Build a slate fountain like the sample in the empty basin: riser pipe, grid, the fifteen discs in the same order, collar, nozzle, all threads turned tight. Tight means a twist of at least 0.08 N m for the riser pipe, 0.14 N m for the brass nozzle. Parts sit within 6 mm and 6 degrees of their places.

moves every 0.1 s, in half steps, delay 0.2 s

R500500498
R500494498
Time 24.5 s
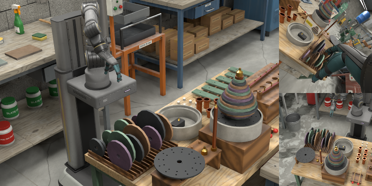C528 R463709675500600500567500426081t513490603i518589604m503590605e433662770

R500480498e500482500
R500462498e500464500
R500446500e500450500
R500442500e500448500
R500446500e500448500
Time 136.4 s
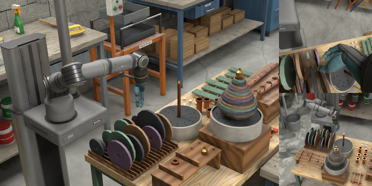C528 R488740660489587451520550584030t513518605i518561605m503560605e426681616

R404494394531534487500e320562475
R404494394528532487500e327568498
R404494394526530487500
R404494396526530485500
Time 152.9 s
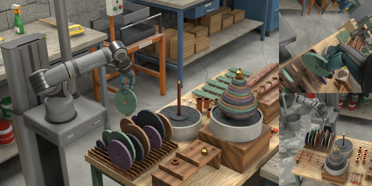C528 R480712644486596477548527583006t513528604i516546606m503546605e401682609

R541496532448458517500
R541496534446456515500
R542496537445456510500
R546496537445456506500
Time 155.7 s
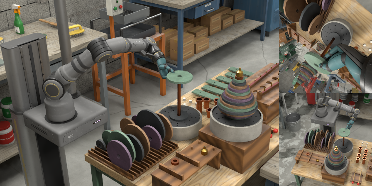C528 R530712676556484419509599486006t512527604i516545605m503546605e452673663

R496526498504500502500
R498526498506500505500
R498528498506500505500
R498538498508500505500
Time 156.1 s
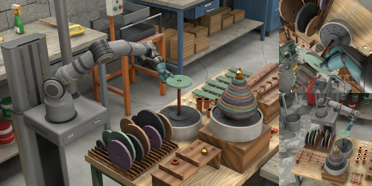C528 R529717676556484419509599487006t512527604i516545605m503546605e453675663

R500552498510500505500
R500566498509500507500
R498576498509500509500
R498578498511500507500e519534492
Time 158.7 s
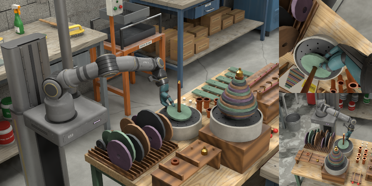C528 R529752676554531422480595524006t512528604i516546606m503546605e460688655

R498496500t500505498i500496498m500498499
Rt500499500i500501500m500501500
R498494500t500498500
R496494500t500498500i500501500m500501500
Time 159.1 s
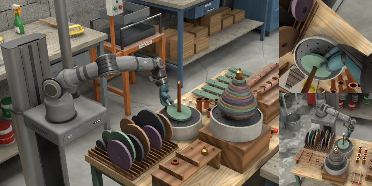C528 R529752676554531422480595524006t512528604i516547606m503547606e459688655

R496494502t500497500i500501499m500502499
R489492509t500495500i500506499m500507499
R484492518t501490500i500513499m500513499
R477490526t501493501i501514499m501513499e499496508
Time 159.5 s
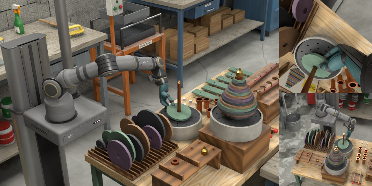C528 R529752676554531422480595524011t512526604i516550606m503550606e459687655

R477488528t501496500i501511498m501510499e501500508
R474484534500504502500i501503500m501509499
R472478533502510502500i501498501m501510500
R476460518504524502500i500496501m501504500
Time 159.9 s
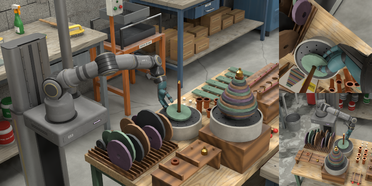C528 R527750679554531422481595524031t512517605i517564605m503558604e459686655

R470446499512536505500m500497501
R457444469525544511500i500498500m499494501
R444450442537548516500
R436456423547548515500e454470403
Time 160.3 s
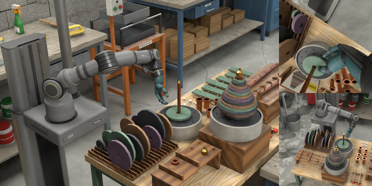C528 R522744683544534417482594529033t513518604i518562605m504566605e459685658

R432460417549548513500m500499500e439474389
R431462412551550509500e425478386
R429462410552550505500e409480388
R430464402552550501500e393488388
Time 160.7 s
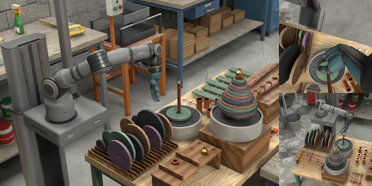C528 R510737672516557420487582556031t513518604i518561605m503561605e451679644

R429466394553550497500e379500391
R430470384551548493500e368512398
R432474378547546491500e364524412
R437478373543542488500e367534428
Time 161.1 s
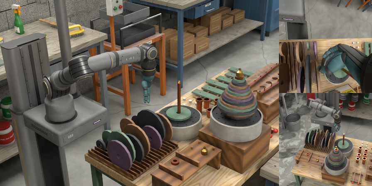C528 R498732657494580440506560580031t513518604i518561605m503561605e434677624

R439482371539540488500e375542445
R443486369535536488500e386546458
R445488368533534487500e399548469
R449492368530532485500e412548479
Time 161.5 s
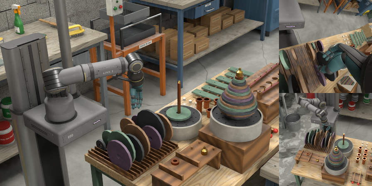C528 R486728636488594467532535588031t513518604i518561605m503561605e410682610

R451494368528532485500e423548486
R451496368526532483500e439548490
R453498370526530483500
R458516385522526484500
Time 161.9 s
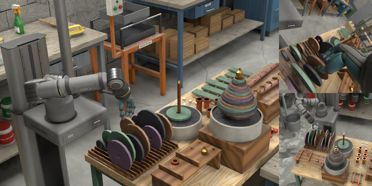C528 R477727614492599488552514584031t513518604i518561605m503561605e394691606

R465534408518522486500
R480550444
R491552473504508496500
R499536492
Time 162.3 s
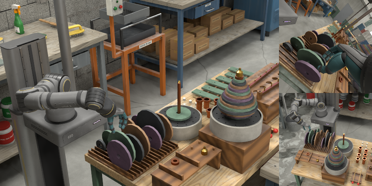C528 R470729594502600503566496575031t513518604i518561605m503561605e386699604

hold
hold
hold
hold
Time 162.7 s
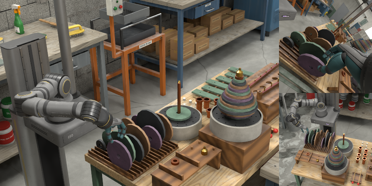C528 R469736590504600505568494573031t513518604i518561605m503561605e384703604

hold
R502500500
hold
R502500500
R502498500
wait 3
R502518502t500504500i500495500m500495500
R502536502
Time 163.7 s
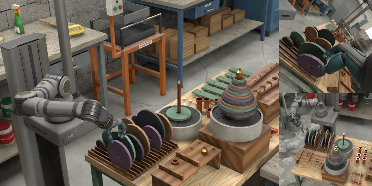C528 R469736590503600505568494573031t513518604i518561605m503561605e384702604

R504548502i500495500m500495500e494530497
R502546502t500503500i500495500m500495500e496524498
R502532502t500503500i500495500m500495500e498518498
Rt500503500i500494500m500495500
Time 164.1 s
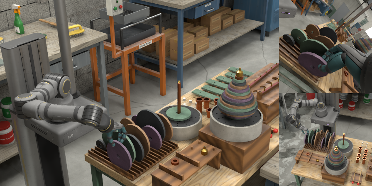C528 R469742591503600505568494573022t513521604i518556605m503556605e384705604

R500504500t500504500i500494500m500495500
Ri500494500m500495500
Rt500504501i500494500m500495500
Rt500504501i500494500m500494500
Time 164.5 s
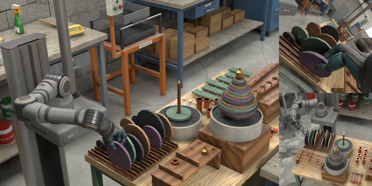C528 R469744591504600505568494573012t513525604i518549606m503550606e383707604

Rt500499500i500499500m500494500
Rt501510497i499492497m500497498
Rt502521492i499486493m501495496
Rt503529487i499484491m501494495
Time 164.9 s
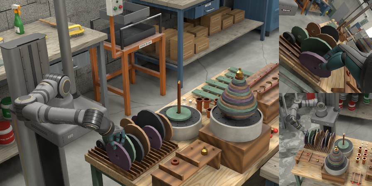C528 R469744591504600505568494573008t513524605i518545606m503545606e384707604

hold
R500496500t503528488i497482491m500491496
R500480500
R500456500t503526489i499480491
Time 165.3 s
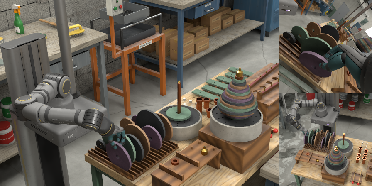C528 R469745591503600505568494573005t513528604i517545606m504546605e384707604

R500422500
R500390500
R500370500
R502362502500498500500e529446507
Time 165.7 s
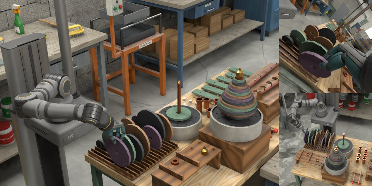C528 R469736591503600505568494573005t513527604i518545606m503546606e384704604

R507366511494494503500
R516374522487486511500
R528392541474476519500
R538410556465466527500
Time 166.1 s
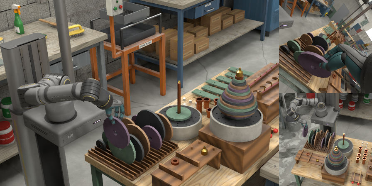C528 R470713591502600503567496574005t513527604i518545606m503546606e389694605

R545424567455460529500
R547428571451458529500e594420560
R547430573447458527500e584414579
R545430573445458522500e574414596
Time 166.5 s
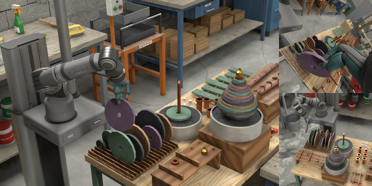C528 R476698600489597480549523584005t513527604i518545606m503546606e403680610

R545432575444458518500e564422605
R543436575444456516500e553434606
R544446579442456512500e542450595
R548460583443458508500e531460590
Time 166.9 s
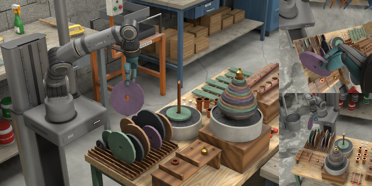C528 R484686612485583447522555580005t513527604i518545606m503545606e417666625

R553478590441458504500
R558494597442458500500
R562512603442458496500t504528488
R565528607445458492500
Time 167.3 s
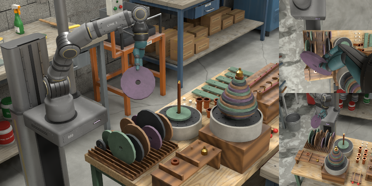C528 R494679626499559419500581559006t513527605i518544606m503545605e424658641

R565544607449460489500
R565556605453462487500
R564564601457466486500e553522530
R564570599459468486500
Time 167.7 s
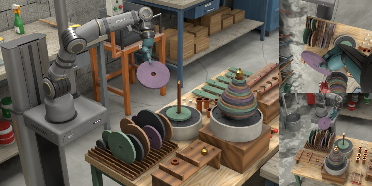C528 R506684644523529407493596528006t513526605i518544606m503545605e428657650

R564572597463470484500
R562572597464470482500
R561572593466470480500
R555570586468472481500
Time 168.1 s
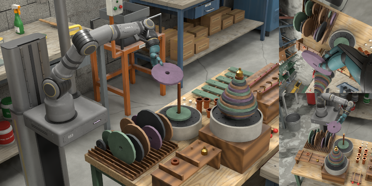C528 R518695662542504409498600503006t513526605i518544606m503545605e438662656

R542562563477478486500
R526550537485486490500
R511532513e519522508
hold
